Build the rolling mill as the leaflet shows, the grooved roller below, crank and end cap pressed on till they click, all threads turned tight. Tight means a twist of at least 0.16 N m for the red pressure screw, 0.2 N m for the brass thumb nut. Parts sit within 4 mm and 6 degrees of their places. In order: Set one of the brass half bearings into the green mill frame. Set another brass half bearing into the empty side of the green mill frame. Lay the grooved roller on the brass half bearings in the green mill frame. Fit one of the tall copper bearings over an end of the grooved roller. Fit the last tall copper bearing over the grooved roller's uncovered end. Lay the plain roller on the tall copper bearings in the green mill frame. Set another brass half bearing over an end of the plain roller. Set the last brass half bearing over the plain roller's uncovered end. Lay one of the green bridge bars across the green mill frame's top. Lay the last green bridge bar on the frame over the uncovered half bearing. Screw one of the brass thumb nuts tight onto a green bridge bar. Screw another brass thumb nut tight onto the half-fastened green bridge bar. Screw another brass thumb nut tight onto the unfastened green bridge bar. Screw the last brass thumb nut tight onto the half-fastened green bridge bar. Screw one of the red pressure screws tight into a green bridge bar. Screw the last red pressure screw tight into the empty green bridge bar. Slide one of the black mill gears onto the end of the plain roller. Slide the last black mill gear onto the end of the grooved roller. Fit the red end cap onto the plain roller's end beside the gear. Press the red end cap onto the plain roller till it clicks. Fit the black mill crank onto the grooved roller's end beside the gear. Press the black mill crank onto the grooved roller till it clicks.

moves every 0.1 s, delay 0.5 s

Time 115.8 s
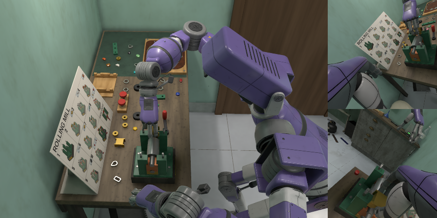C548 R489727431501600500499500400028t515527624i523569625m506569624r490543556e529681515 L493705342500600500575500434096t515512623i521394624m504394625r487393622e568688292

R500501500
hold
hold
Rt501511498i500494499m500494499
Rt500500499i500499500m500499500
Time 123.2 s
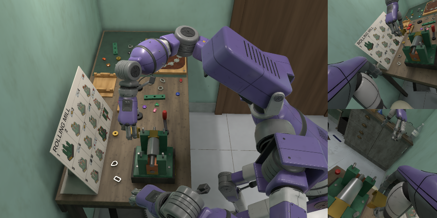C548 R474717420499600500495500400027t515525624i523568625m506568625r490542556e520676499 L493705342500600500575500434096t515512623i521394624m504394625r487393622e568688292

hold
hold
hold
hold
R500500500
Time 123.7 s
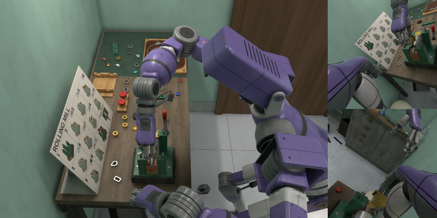C548 R487721403500600501495501400027t515525624i523568625m506568625r490542556e518674494 L493705342500600500575500434096t515512623i521394624m504394625r487393622e568688292

R500500501
R500501501
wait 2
R500499500
hold
R500500500500499500500
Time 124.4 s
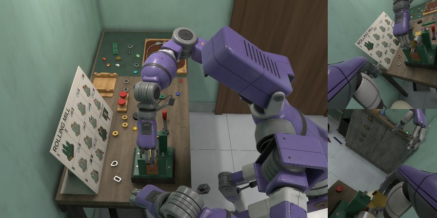C548 R488725402500600500495500400027t515525624i523568625m506568625r490542556e517676494 L493705342500600500575500434096t515512623i521394624m504394625r487393622e568688292

R500503500500498499500
R500505500
R500505500
R500505500
R501506500e501500502
R500506500
R500505500
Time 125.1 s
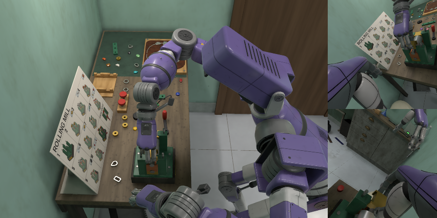C548 R488726403501600500497500400027t515525624i523568625m506568625r490542556e517676494 L493705342500600500575500434096t515512623i521394624m504394625r487393622e568688292

R500505500
R500505500
hold
R500499500
hold
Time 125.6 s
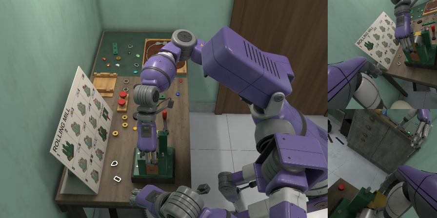C548 R488729403501600500497500400027t515525624i523568625m506568625r490542556e517678494 L493705342500600500575500434096t515512623i521394624m504394625r487393622e568688292

hold
hold
hold
R500500500
Rt501513497i499493498m500494498
Rt499500500i500499500m500499500
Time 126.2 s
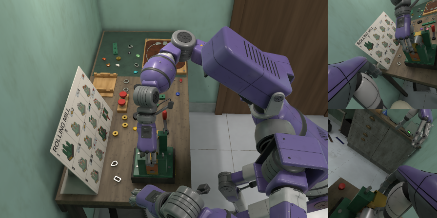C548 R488730403501600500497501400027t515525624i523568625m506568625r490542556e517678494 L493705342500600500575500434096t515512623i521394624m504394625r487393622e568688292

Rt500499500i500501500m500501500
Rt500499500i500502500m500502500
Rt500499500i500502500m500502500
Rt500498500i500503500m500502500
Rt500494500i500506500m500506500r500499504
Rt501494500r500499505
Rt501496500r500500507
Rr500499506
R500494500t500502500m500499500r500499505
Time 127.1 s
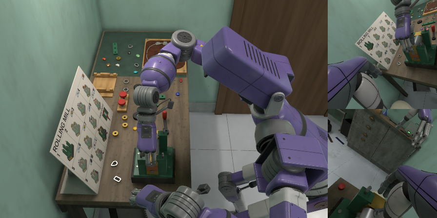C548 R488730403501600500497500400032t514523624i523570625m507570625r490542556e517678494 L493705342500600500575500434096t515512623i521394624m504394625r487393622e568688292

R500483501t500509499i500496500m500496499r500499502
R500478507t500502500i500498500m500498500r500500501
R500483517t500504500i500498500m500498500
R500492532t501512498i500494499m499493499r500500498e512499525
R499498547499499500500t500502500i500498500m500499500r500500501e518504536
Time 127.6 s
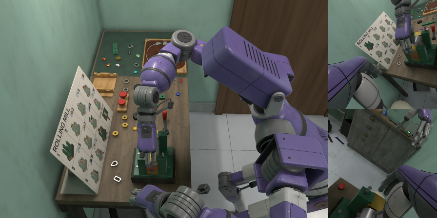C548 R488730403501600500497500400043t515518624i523576625m507576625r490541562e517678494 L493705342500600500575500434096t515512623i521394624m504394625r487393622e568688292

R499504559t500496500m500500501r500500501e524509543
R499509565500499500500
R499513568t500496501
R499514568501498499500e530516537
R499517569m500500499e531513532
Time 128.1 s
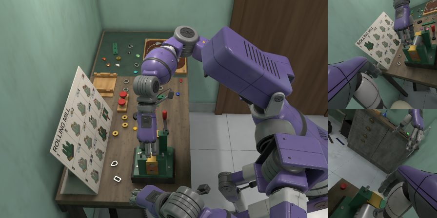C548 R488722410501600500497500400031t515525624i523572625m506572625r490540565e520676499 L493705342500600500575500434096t515512623i521394624m504394625r487393622e568688292

R499518567e532513528
R499520567500499500500e530513524
R499521565500498500500e527512519
R499525566e523511515
R499526565501499500500e521510512
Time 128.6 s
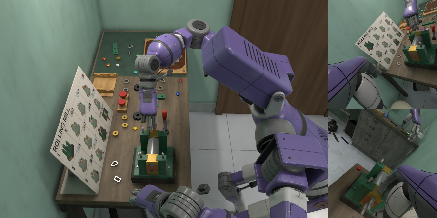C548 R488727443500600499499499400035t515522624i523571625m506572626r490540566e535683521 L493705342500600500575500434096t515512623i521394624m504394625r487393622e568688292

R499529564501499500500e517510509
R499531563e509510505 L500500500
R499535557501499500500e504511502
R499538552e498512499
R499540541501499500500e496513497
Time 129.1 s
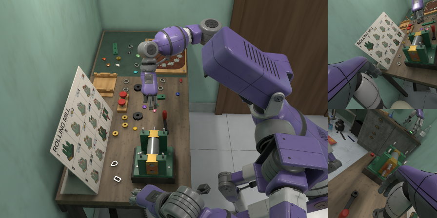C548 R488737477500600499501499400035t515522625i523571625m506572625r490540566e550690533 L493705342500600500575500434096t515512623i521394624m504394625r487393622e568688292

R499536526e494512496
R499527513501499501500e495509497
R499512504
hold
hold
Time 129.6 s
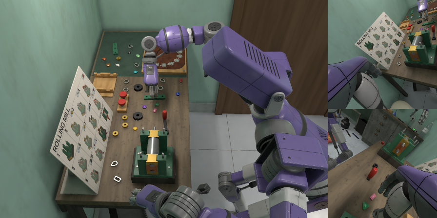C548 R487752506500600499503499400035t515522625i523571625m506572625r490540566e554696535 L493705342500600500575500434096t515512623i521394624m504394625r487393622e568688292

R500500500
hold
R500501500
R500503501
R500505501500500499500
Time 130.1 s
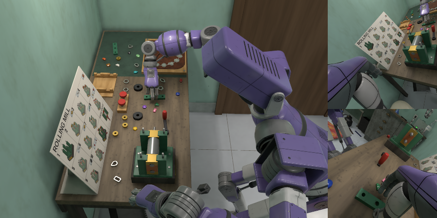C548 R487766516500600499504499400035t515522625i523571625m506572625r490540566e552699534 L493705342500600500575500434096t515512623i521394624m504394625r487393622e568688292

R500506500
R500506500
R499506500
R499506500
R500505500
hold
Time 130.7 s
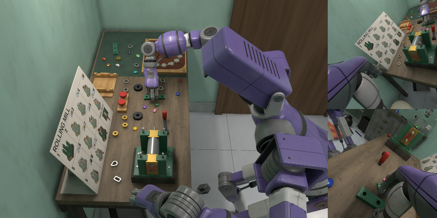C548 R487767516501600500504500400035t515522625i523571625m506572625r490540566e552700534 L493705342500600500575500434096t515512623i521394624m504394625r487393622e568688292

R500501500
Rt500505500i500496500m500496500
Rt500511500i500490500m500491500
Rt500513499i500488500m500489500
Rt500504499i500499500m500499500
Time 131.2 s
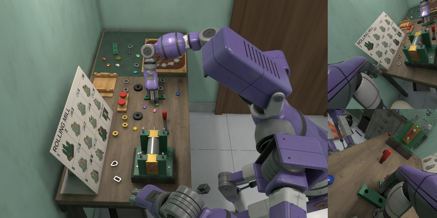C548 R487770516501600500504500400035t515522625i523571625m506572625r490540566e551701533 L493705342500600500575500434096t515512623i521394624m504394625r487393622e568688292

Rt501509497i499498498m500499498r500500499
Rt502518494i499494497m499495497r500500497
Rt503525491i499489496m499490496
Rt502522492r500500497
Rt502523492i498488496m500489496r500500497
hold
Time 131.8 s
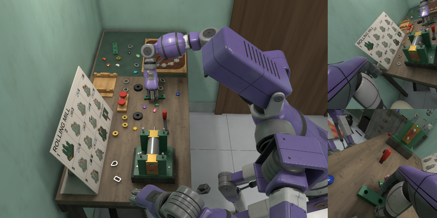C548 R487770516501600500504500400021t515528625i524564626m506564625r490540566e551701533 L493705342500600500575500434096t515512623i521394624m504394625r487393622e568688292

Rr500500497
hold
Rr500501497
R500495499
R500483497
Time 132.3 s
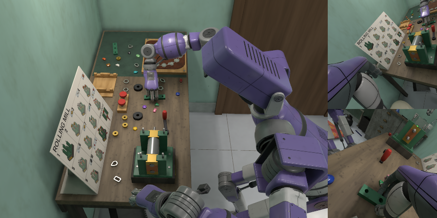C548 R487770516501600500504500400018t515531624i524564625m506564624r490540562e551701533 L493705342500600500575500434096t515512623i521394624m504394625r487393622e568688292

R500469491500501500500r500501498
R500458478
R500453465500501500500
R500454454500501500500e503483502
R501457447e497483499
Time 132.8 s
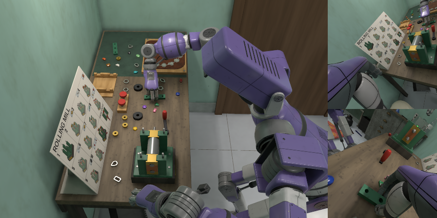C548 R487770516501600500504500400018t515531624i523564625m506564624r490541558e551701533 L493705342500600500575500434096t515512623i521394624m504394625r487393622e568688292

R501461444500501500500e492486496
R500464442499502500500e489488494
R500465439499502500500e484487491
R501468438499502499500
R501470438
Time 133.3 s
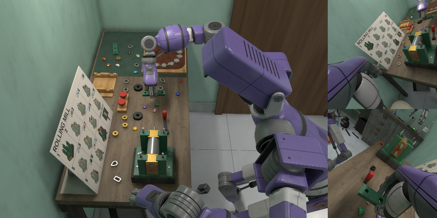C548 R487747500500600500502500400018t515531624i523564625m506564624r490542556e554694535 L493705342500600500575500434096t515512623i521394624m504394625r487393622e568688292

R501472438499502500500
R501473438e473483477
R501476437500502500500e472481473
R500477434e470479467
R500482435499502500500e472482465
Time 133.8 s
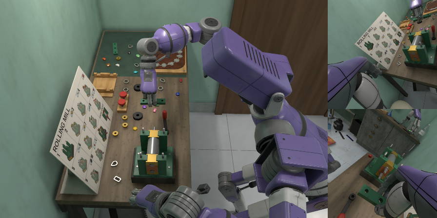C548 R487729469501600500499500400018t515531624i523564625m506564624r490542556e547687531 L493705342500600500575500434096t515512623i521394624m504394625r487393622e568688292

R500484434e472481459
R501490435e474485457
R501498439500501500500e477490457
R501508448e482495463
R500516466499501501500
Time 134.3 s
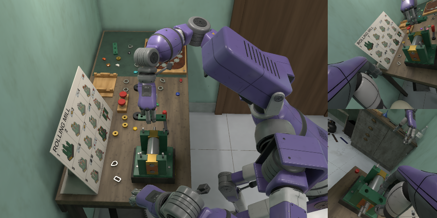C548 R488717436501600501497501400018t515531624i523564625m506564624r490542556e532678518 L493705342500600500575500434096t515512623i521394624m504394625r487393622e568688292

R499518483
R499513495
Rt501522492i499488497r500501500
hold
hold
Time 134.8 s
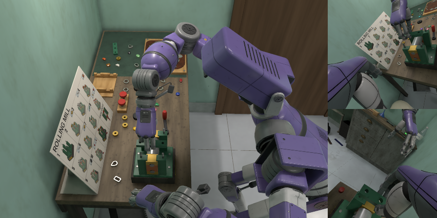C548 R488716405501600501495501400018t515531624i523564625m506564624r490542556e520671496 L493705342500600500575500434096t515512623i521394624m504394625r487393622e568688292

R500500501500499499500
R501502501500497498500
R501504502500496497500
R501505501
R500505501
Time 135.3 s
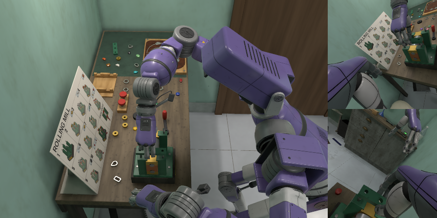C548 R488720402501600500494500400018t515531624i524564625m507565624r490543556e518673493 L493705342500600500575500434096t515512623i521394624m504394625r487393622e568688292

R500506500
R500507501
R500499500
hold
hold
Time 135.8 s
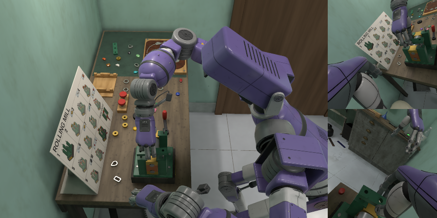C548 R488721403504600500498500400018t514531624i524564625m507565625r490543556e517676493 L493705342500600500575500434096t515512623i521394624m504394625r487393622e568688292

R500500501
hold
hold
R500497500t503522492
R500495500
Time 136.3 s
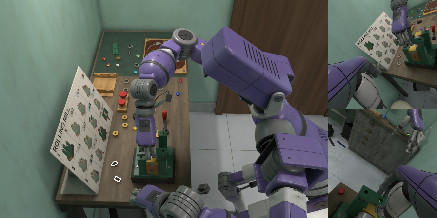C548 R488722403504600500498500400018t514531624i524564625m507565625r490543556e517676493 L493705342500600500575500434096t515512623i521394624m504394625r487393622e568688292

hold
hold
hold
R500500500500500499500
R500502500499502498500
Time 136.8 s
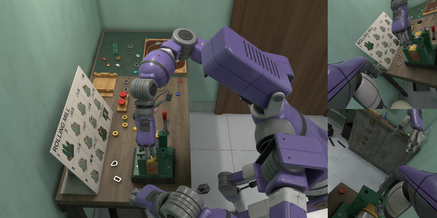C548 R488721403504600500498500400018t514531624i524564625m507565625r490543556e517676493 L493705342500600500575500434096t515512623i521394624m504394625r487393622e568688292

R500504499
R500505500
R500505500500501500500
R500505500
R500505500
R500506500
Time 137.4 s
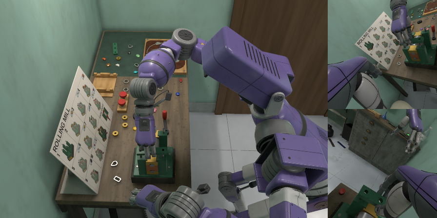C548 R488721403505600499497499400018t515531624i524564625m507565625r490543556e517676493 L493705342500600500575500434096t515512623i521394624m504394625r487393622e568688292

R500506500
R500505500
R501505500
R501505500
R501506500
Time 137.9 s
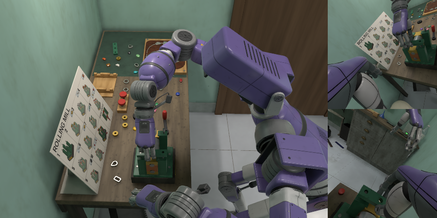C548 R488724403506600499496499400018t515531624i524564625m507565625r490543556e517678494 L493705342500600500575500434096t515512623i521394624m504394625r487393622e568688292

R500499500t504522493i498488496m499489495
R500495500
hold
hold
hold
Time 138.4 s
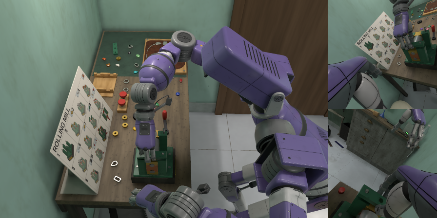C548 R488727403505600499495499400018t515531624i524564625m507565625r490543556e517679494 L493705342500600500575500434096t515512623i521394624m504394625r487393622e568688292

hold
R500499501
R501499501499500499500
R501499499
R500499498
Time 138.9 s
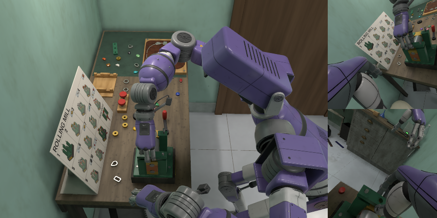C548 R488727403506600499496499400018t515530624i523564625m506564624r490543556e517679494 L493705342500600500575500434096t515512623i521394624m504394625r487393622e568688292

R500499499
R500499501
R500499500
R500499498
R501499500
R501499502
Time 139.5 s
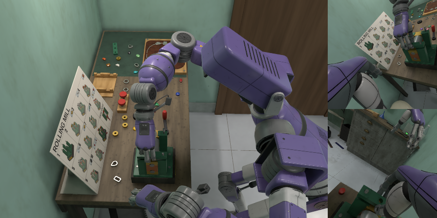C548 R488726403506600498496498400018t515530624i523564625m506564624r490543556e517680494 L493705342500600500575500434096t515512623i521394624m504394625r487393622e568688292

R501499500
R501500498
hold
R500499500
hold
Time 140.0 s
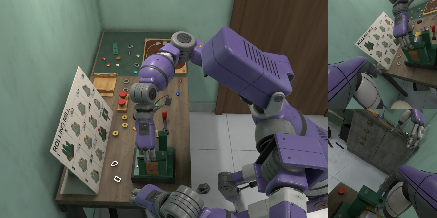C548 R488726403506600498496498400018t515530624i523563625m506564624r490543556e516680494 L493705342500600500575500434096t515512623i521394624m504394625r487393622e568688292

hold
hold
R501500500
R501501500t502523492
R500503500
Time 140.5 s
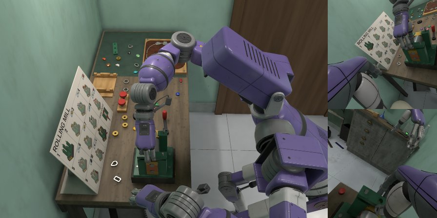C548 R488726403506600498496498400018t515530624i523564625m506564624r490543556e516680494 L493705342500600500575500434096t515512623i521394624m504394625r487393622e568688292

R500504500
R500505500
hold
hold
hold
R500500500t501513496i499493498m500495498
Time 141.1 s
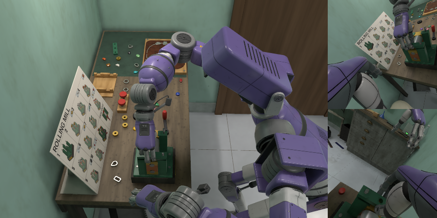C548 R488727403506600498496498400018t515530624i523564625m506564624r490543556e516680494 L493705342500600500575500434096t515512623i521394624m504394625r487393622e568688292

Rt500501500i500499500m500499500
Rt500499500i500501500m500501500
Rt500499500i500502500m500501500
Rt500499500i500502500m500502500
Rt500498500i500502500m500502500
Rt500493500i500505500m500506500r500499503
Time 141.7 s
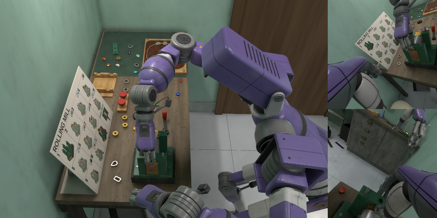C548 R488729403506600498496498400019t515530624i523564625m506564624r490543556e516681494 L493705342500600500575500434096t515512623i521394624m504394625r487393622e568688292

Rt500494500i500505500r500498506
Rm500503501r500497507
Rr500498506
R500494500r500499504
R500480500
R500468500e503482498
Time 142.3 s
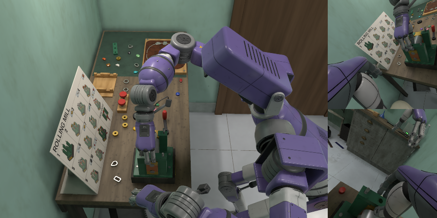C548 R488728403506600498496498400028t514525625i523568625m506568624r490543556e516681494 L493705342500600500575500434096t515512623i521394624m504394625r487393622e568688292

R500463500r500500501
R501471500
R500484500
hold
hold
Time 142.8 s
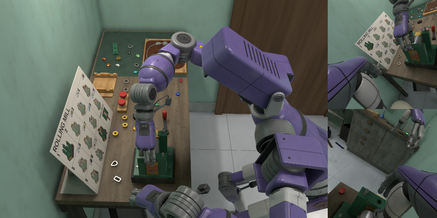C548 R488727403506600498496498400035t514521625i523571625m506571625r490540565e516680494 L493705342500600500575500434096t515512623i521394624m504394625r487393622e568688292

R500500500
hold
B501497500
B502493500
B503488500
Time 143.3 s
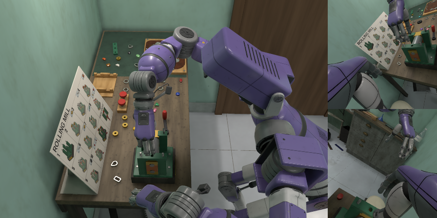C548 R488713403506600498496498400035t514521625i523571625m506571625r490540566e517674493 L493705342500600500575500434096t515512623i521394624m504394625r487393622e568688292

B504485500
B505481500
B506478500
B507475500
B508472500
B509469500
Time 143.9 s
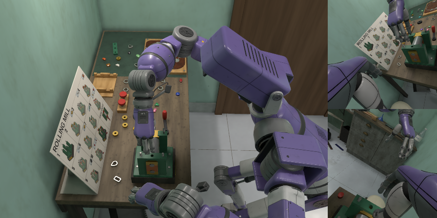C548 R488713404506600498496498400035t514521625i523571625m506571625r490540566e517674495 L493705344500600500575500434096t515512623i521394624m504394625r487393622e567688295

B510466500
B510464500
B510463500
B511461500
B511460500
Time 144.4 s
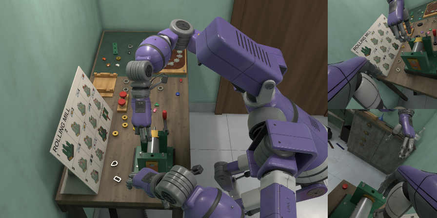C548 R485713417506600498496498400035t514521625i523571625m506571625r490540566e514674507 L490705356500600500575500434096t515512623i521394624m504394625r487393622e564688307

B511459500
B511460500
B512460500
B512460500
B511462500
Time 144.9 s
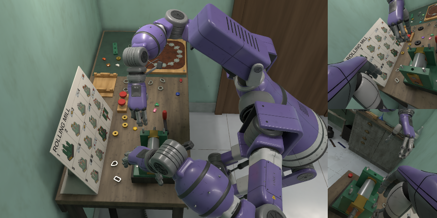C548 R480713436506600498496498400035t514521625i523571625m506571625r490540566e509674526 L485705375500600500575500434096t515512623i521394624m504394625r487393622e560688326

B510463500
B509465500
B509467501
B509470500
B508473500
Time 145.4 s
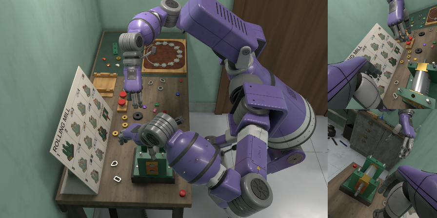C548 R475713458506600498496498400035t514521625i523571625m506571625r490540566e504674548 L480705397500600500575500434096t515512623i521394624m504394625r487393622e554688347

B507475500
B506479500
B505482500
B504486500
B503490500
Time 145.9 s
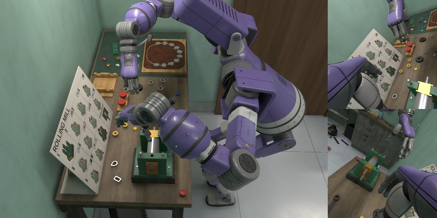C548 R471713474506600498496498400035t514521625i523571625m506571625r490540566e500674565 L476705413500600500575500434096t515512623i521394624m504394625r487393622e550688365

B501494500
hold
hold
hold
hold
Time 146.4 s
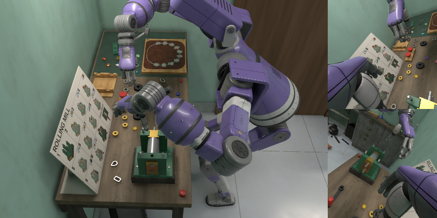C548 R468713486506600498496498400035t514521625i523571625m506571625r490540566e497674576 L473705426500600500575500434096t515512623i521394624m504394625r487393622e547688376

hold
hold
hold
R495504513500502500500
R489509528500505500500
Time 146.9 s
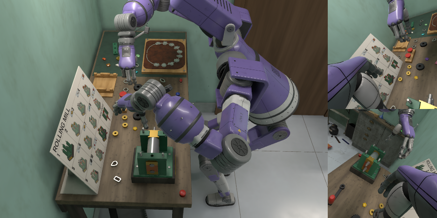C548 R468713488506600498496498400035t514521625i523571625m506571625r490540566e497674578 L473705427500600500575500434096t515512623i521394624m504394625r487393622e547688377

R484515546500510500500
R483518555500513501500e520508540
R482521561501516501500e525507542
R481521563501518501500e527509540
R481522564501519500500e527513536
R480522564501521500500e528512533
